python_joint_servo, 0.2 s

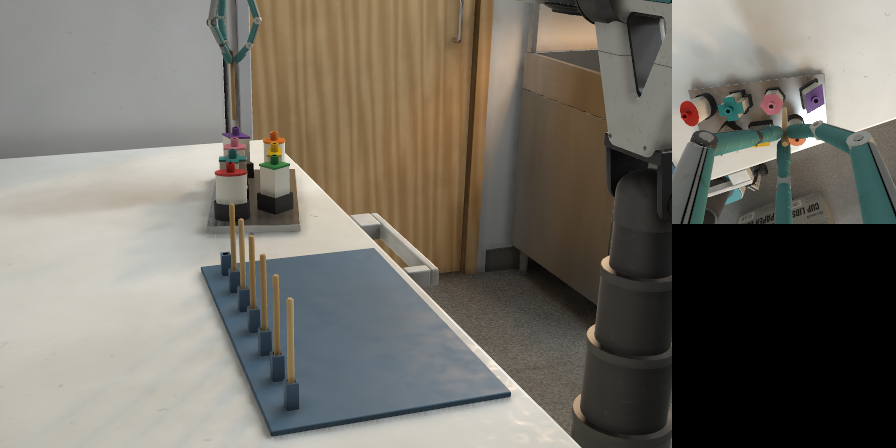R joints 98 75 -78 51 -101 106 -62, 476 -691 1139, 0 1 -100, -80 -59 0, 5, tips 0 -8 199, 8 4 199, -8 4 199. Torso joints 429. Base. Camera 903 1022 1425, -33 -88 -34, -94 35 0
arm.servo_j([1.712, 1.311, -1.358, 0.884, -1.764, 1.854, -1.089])
arm.gripper.move(0.005)
arm.move_thumb(0.000, -0.008, 0.199)
arm.move_index(0.008, 0.004, 0.199)
arm.move_middle(-0.008, 0.004, 0.199)
torso.move(0.429)
base.move(0.000, 0.000, 0.000)

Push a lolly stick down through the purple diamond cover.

arm.servo_j([1.719, 1.298, -1.360, 0.709, -1.820, 1.817, -1.255])
arm.gripper.move(0.000)
arm.move_thumb(0.000, -0.006, 0.199)
arm.move_index(0.005, 0.003, 0.198)
arm.move_middle(-0.006, 0.003, 0.198)
